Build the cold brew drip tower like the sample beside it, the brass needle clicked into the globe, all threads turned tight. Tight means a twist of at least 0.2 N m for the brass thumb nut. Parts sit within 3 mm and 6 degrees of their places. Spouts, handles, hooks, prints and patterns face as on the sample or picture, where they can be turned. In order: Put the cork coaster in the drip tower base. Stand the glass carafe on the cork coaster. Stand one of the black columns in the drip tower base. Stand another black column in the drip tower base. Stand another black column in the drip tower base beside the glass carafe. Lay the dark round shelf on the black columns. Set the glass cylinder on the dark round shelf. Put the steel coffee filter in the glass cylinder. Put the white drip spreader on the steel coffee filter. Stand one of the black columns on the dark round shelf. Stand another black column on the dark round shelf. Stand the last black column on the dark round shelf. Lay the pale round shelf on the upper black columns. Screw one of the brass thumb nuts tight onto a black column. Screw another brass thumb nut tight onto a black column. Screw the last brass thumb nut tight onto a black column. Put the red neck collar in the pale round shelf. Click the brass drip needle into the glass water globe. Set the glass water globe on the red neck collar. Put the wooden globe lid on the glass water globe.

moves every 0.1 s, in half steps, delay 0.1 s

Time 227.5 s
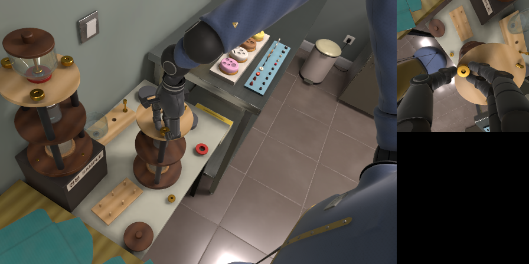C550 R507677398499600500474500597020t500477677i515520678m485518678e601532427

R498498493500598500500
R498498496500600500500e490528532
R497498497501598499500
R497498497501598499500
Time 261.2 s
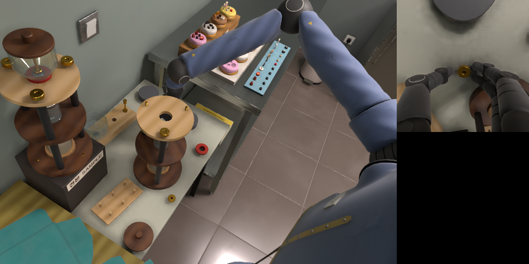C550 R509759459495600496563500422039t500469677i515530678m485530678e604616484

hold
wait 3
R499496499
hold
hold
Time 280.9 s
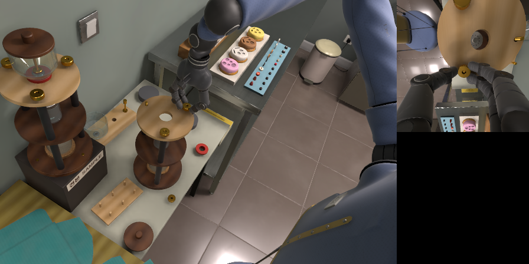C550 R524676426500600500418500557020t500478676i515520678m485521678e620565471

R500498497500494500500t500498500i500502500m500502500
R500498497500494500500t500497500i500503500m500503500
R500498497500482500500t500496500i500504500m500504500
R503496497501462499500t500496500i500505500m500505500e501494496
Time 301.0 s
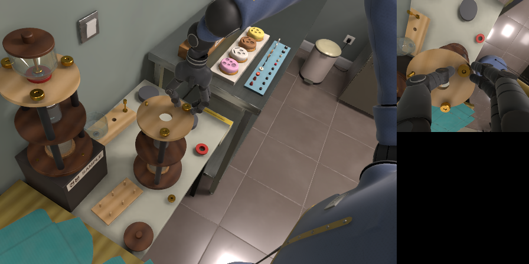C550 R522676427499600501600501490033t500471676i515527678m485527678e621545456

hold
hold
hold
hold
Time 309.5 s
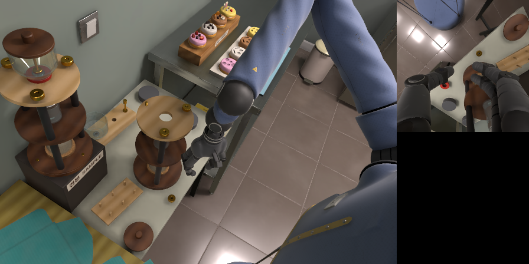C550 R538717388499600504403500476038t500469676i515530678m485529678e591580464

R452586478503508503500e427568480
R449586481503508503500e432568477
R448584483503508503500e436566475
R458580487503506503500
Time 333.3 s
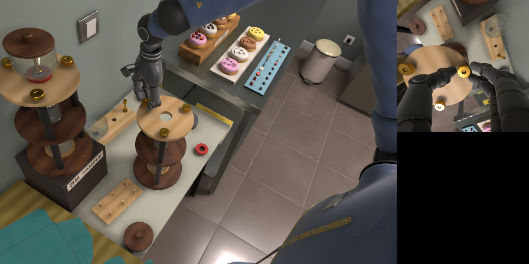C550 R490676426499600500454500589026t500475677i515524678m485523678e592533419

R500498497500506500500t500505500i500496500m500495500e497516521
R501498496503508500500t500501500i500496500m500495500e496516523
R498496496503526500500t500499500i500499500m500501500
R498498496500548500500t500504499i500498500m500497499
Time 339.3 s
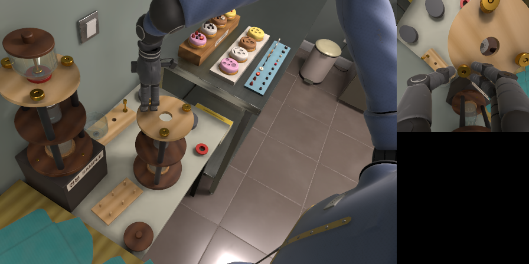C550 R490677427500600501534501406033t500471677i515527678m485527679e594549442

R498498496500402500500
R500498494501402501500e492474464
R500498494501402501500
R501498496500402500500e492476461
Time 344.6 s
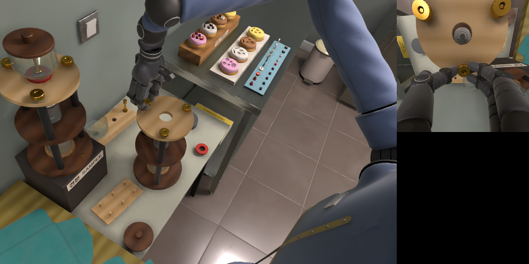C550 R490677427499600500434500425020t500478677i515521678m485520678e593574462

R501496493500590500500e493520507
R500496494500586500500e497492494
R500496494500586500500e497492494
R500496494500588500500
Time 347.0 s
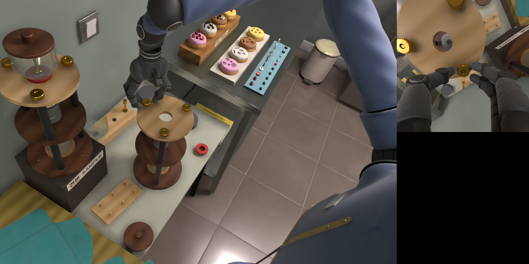C550 R490676426500600501410500456034t500471676i515527678m485527678e594560453

R498496496500400500500
R498496496500402500500e496474472
R498498496500402500500
R497496497501402501500e496472469
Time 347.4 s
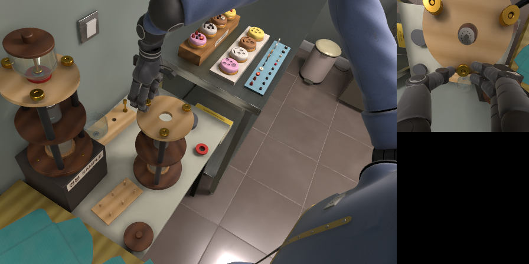C550 R490677427500600500474500404034t500471676i515527678m485527678e594553446

R497496497501400501500
R498498496500400500500e494474468
R501498496500402500500
R501496496500402500500e495474463
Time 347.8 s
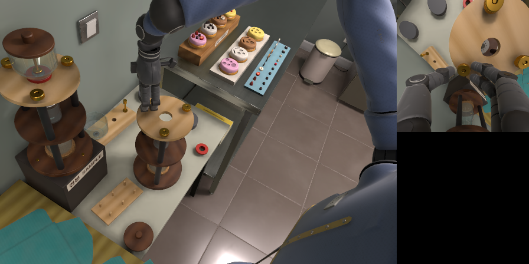C550 R489677427500600500548500412034t500471676i515527678m485527678e594546438

R500498494500402500500
R500496494501402501500
R501498496501402501500e492474461
R501496496500400500500
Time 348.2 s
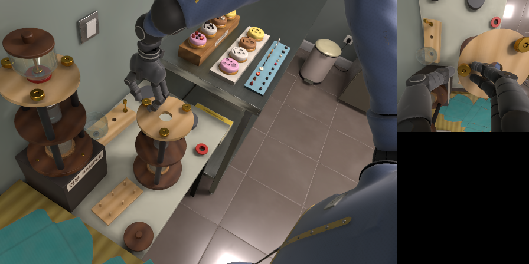C550 R489677426500600501592500461034t500471676i515527678m485527678e593541432

R500496494500402500500
R498498496500402500500e491480457
R501498496500402500500
R501496496500402500500e494488471
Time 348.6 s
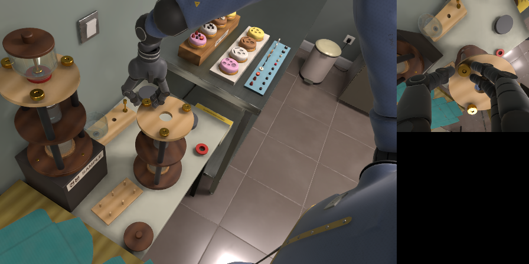C550 R489677426500600501593500536034t500471676i515527678m485527678e591535421

R504498496500404500500e495498490
R504498498500406500500e497502503
R501498499500408500500e497504506
R501498496500406500500e496506504
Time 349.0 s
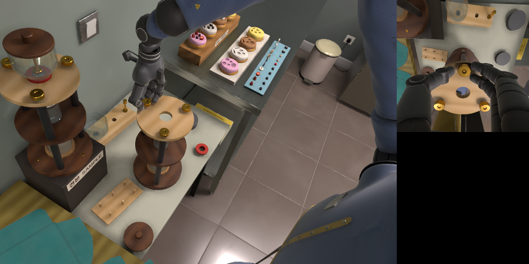C550 R490676426500600501536499593034t500471676i515527678m485527678e591532417

R501498496500406500500e497506503
R501496496500412500500e496504504
R503496497500426500500e496504504
R501498499500448500500e496506504
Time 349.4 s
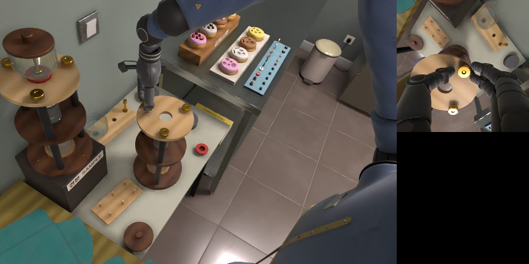C550 R490676426500600501468499595034t500471676i515527678m485527678e592532417

R500498497500474500500
hold
hold
R501498499500502500500t500501500i500498500m500498500e497510516
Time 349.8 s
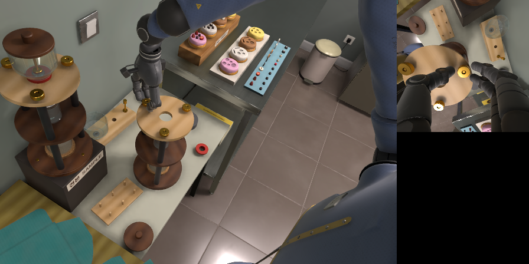C550 R490677426500600500452499588034t500471676i515527678m485527678e592532417

R503498500500504500500t500504500i500495500m500495500e500514524
R503498500500506500500i500495500m500495500e500514524
Rt500504500i500495500m500495500e498514523
R500498494500504500500t500504500i500495500m500495500e496516523
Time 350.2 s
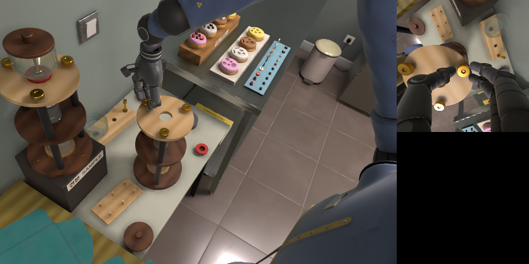C550 R490677426499600500454500589027t500474676i515523678m485523678e593534420

R498498496500508500500t500504500i500495500m500495500e497520527
R500498497503526500500t500504500i500499500m500499500e501532547
R501498496503548500500t500501499i500498499m500498499
R500498497500572500500t500502499m500497499
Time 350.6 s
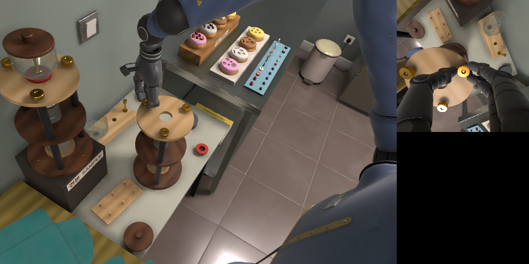C550 R490677426499600501468499595021t500477677i515520679m485520679e594539430

R498498496500588500500i500497499
R498498496500594500500i500498499m500498499
R498496496500596500500
R498498496500596500500
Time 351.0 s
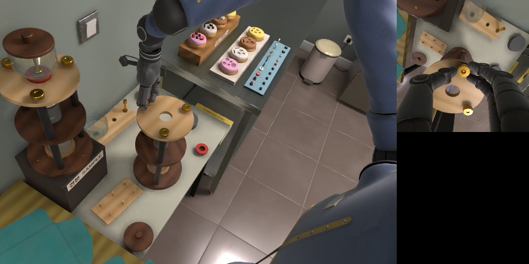C550 R490677426499600501534500594021t500477676i515520678m485520678e594546439

R498498496500596500500
R498498496500596500500
R500498497500596500500e493534529
R500496497500596500500
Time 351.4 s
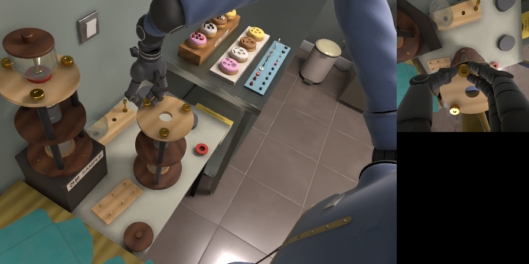C550 R490677426499600500589501546021t500477676i515520678m485520678e594553446

R498498496500596500500
R499498499500598500500
R499498499500596500500e491532522
R500498497500596500500
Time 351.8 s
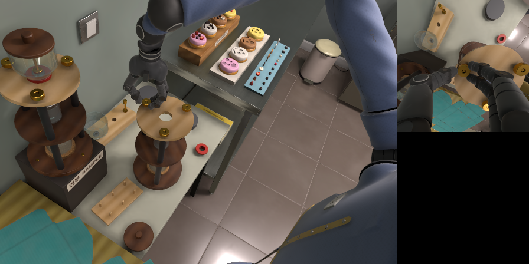C550 R489677426499600501596501473021t500477676i515520678m485520678e594560452

R500498497500596500500
R500498497500596500500e491532519
R500498497499596499500
R500498497500596500500
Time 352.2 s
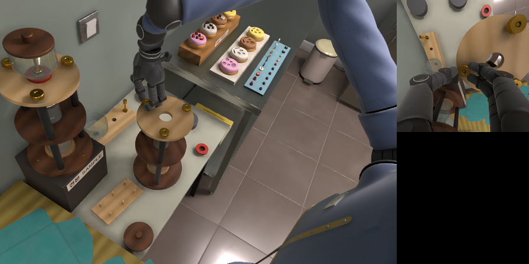C550 R490677427499600501560501420021t500477676i515520678m485520678e593565456

R501498499500594500500e494526513
R501498499500578500500m500499500e498496496
R500498497500558500500e499476483
R501496496500532500500
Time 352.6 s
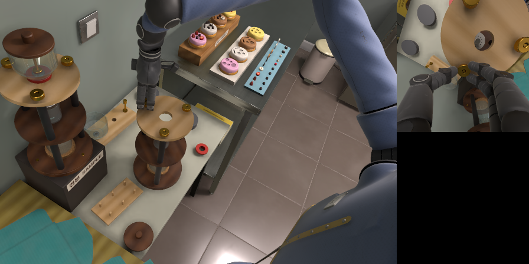C550 R490677427499600500496500400020t500477676i515520678m485520678e593568458

R500496497
hold
R500498497500500500500
Rt500505498i500495499m500497499
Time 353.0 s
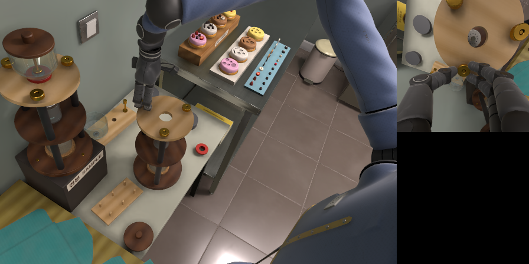C550 R490677427499600500482500402021t500477676i515521678m485520678e593566457

R500498497500502500500t500514495i500489497m500490497
R500498497500506500500t500522491i500482494m500484494
R500496497500522500500t500523490i500481492m500483493e497496494
R500498497500538500500t500525488i500479491m500481492e498484485
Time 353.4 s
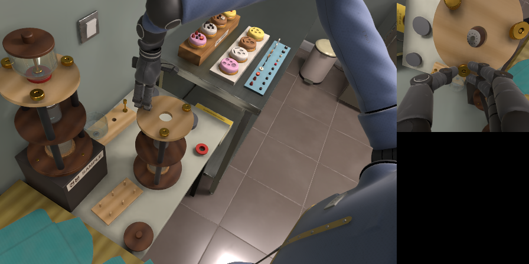C550 R490677427500600500477500403017t500479676i515519678m485518678e593566457

R500498497500546500500t500527486i500477490m500478491
R498496496501548501500t500528485i500476489m500477490e496508504
R500496497501548501500
R498496496500544500500t500528486
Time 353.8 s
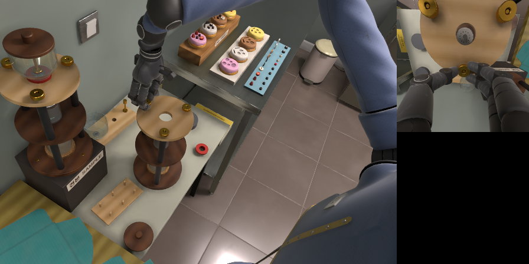C550 R490677427499600501445500416016t500480675i515519678m485518677e594565456

R498496496500526500500
R498498496500510500500
hold
hold
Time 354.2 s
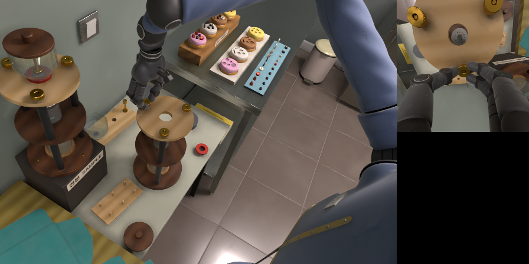C550 R490677427500600500432500426016t500480675i515519678m485518677e593566457

R497496497500502500500
R497496497500506500500e499500499
R498498496500518500500e501490493
R498498496501530501500e502484489
R500496497501534501500
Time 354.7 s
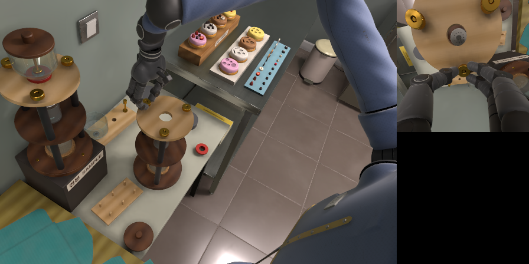C550 R490677427500600500426500433016t500480675i515519677m485518677e594564455

R498496496500532500500
R497498497500520500500
hold
hold
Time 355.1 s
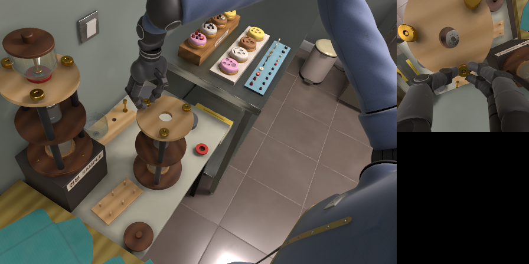C550 R490677427500600501415500447016t500480675i515519678m485518677e593565456

R500498497499504501500
R499498499499508501500
R499498499500518500500e499504501
R498498496500524500500
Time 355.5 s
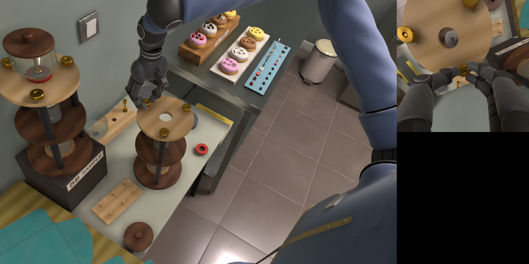C550 R490677427500600500413500451015t500480675i515519678m485517677e594565456

R500498494500518500500
Rm500481491
hold
hold
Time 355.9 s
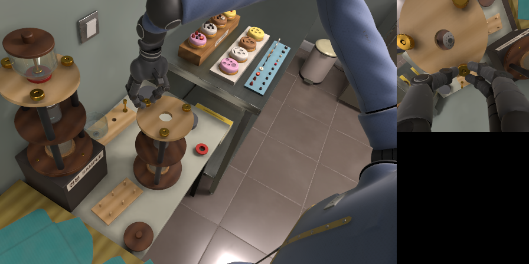C550 R490676427500600500408500460016t500479675i515519678m485516677e593565456

Rt500514494i500487495m500490496
R498498496t500499500i500499500m500500501
Rt500499500i500501500m500501500
Rt500498500i500503500m500503500
R501498496t500498500i500504500m500504500
Rt500493500i500509500m500511500
Rt500491500m500512500
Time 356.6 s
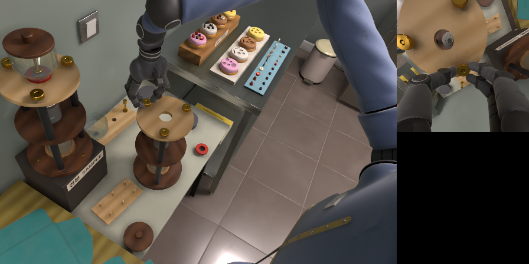C550 R490676427500600500408500460024t500475676i515523678m485520677e593565456

Rt500494501m500508501
Rt500499501
hold
Rt500501500
hold
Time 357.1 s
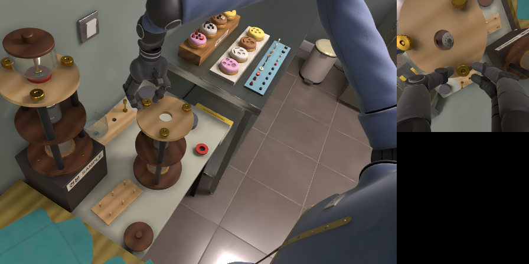C550 R490676427500600500408500460038t500469676i515530678m485530678e594566456

hold
R500480497t500491500i500508500m500508500
R501462499t500485500i500515500m500515500e509468481
R502444510e517446469
R506440527501498501500e519456479
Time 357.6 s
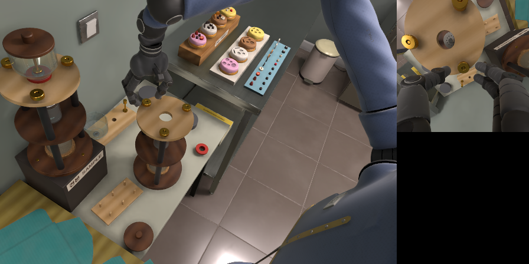C550 R490671427500600500408500460058t500459676i515539678m485539678e595562455

R510472555500496500500e522488506
R517514583500494500500e520516526
R525538592500494500500e523526537
R531544585500494500500e526532543
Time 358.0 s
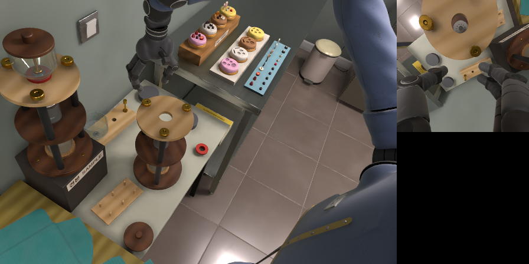C550 R494670445500600500410500457067t500455676i515544678m485544678e602558457

R540548569501492501500e532542551
R551554557503492500500
R558560547503492500500
R563564535500492500500
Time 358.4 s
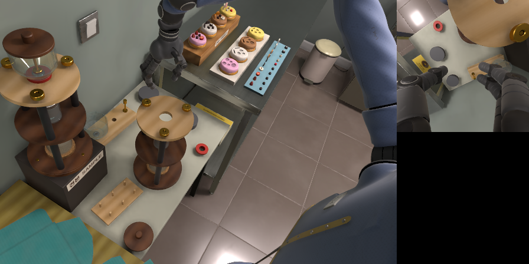C550 R505683459499600500413500451067t500455676i515544678m485544678e611566468

R569566522500492500500
R571568511501492499500e546530539
R569568501501490499500e543528533
R569568492500490500500e545546540
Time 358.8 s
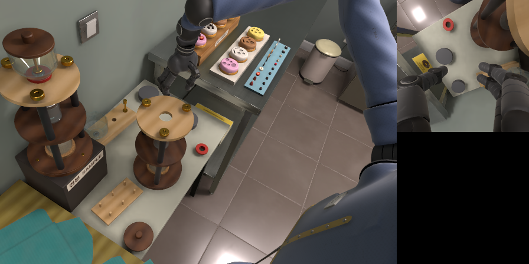C550 R520698463500600501416500445067t500455676i515544678m485544678e622573476

R570572488500488500500e545554543
R567574485500486500500e542564543
R564574477500482500500e538574542
R561574471500480500500e531564534
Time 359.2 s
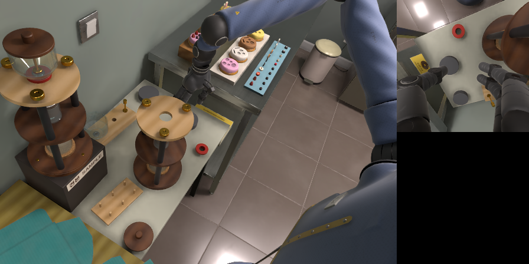C550 R534713460499600501422500438067t500455676i515544678m485544678e630582483

R556572465500476500500
R552574458500474500500
R549574452501472499500
R544572451501470499500e498558517
